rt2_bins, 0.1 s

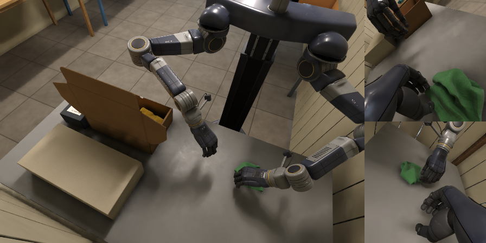R 430 -75 899, 0 0 -100, 34 94 0, 30, tips 15 24 125, 21 69 125, 4 70 126, -13 70 122, -27 72 109. L 468 129 819, 0 -3 -100, 0 100 -3, 26, tips 15 -26 124, 21 -67 125, 4 -68 125, -12 -68 122, -28 -70 109. Base. Camera 858 -24 1642, -55 -21 -81, -40 92 4

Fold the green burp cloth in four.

0 128 128 128 128 128 128 175 128 128 128 128 128 128 128 128 128 128 128 128 128 128 128 128 128 124 128 128 128 185 128 128 128 128 128 128 128 128 128 128 128 128 128 128 128 128 128 128
